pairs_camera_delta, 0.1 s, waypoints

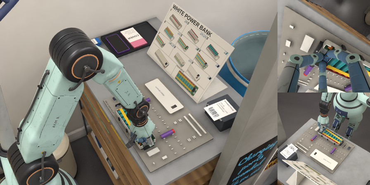R 29 189 1202, 16 58 80, -50 -65 58, 16, tips 0 -10 142, 17 8 145, -18 7 145. Base. Camera 1062, 0 -67 -74

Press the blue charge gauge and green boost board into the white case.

position x=+3 y=+3 z=+2 rotation rx=-0.5 ry=-0.3 rz=+0.2 grip=-15 thumb thumb_x=+0 thumb_y=+1 thumb_z=+0 index index_x=-15 index_y=-7 index_z=-7 middle middle_x=+16 middle_y=-6 middle_z=-7 | base forward=+0 left=+0 turn_left=+0.0
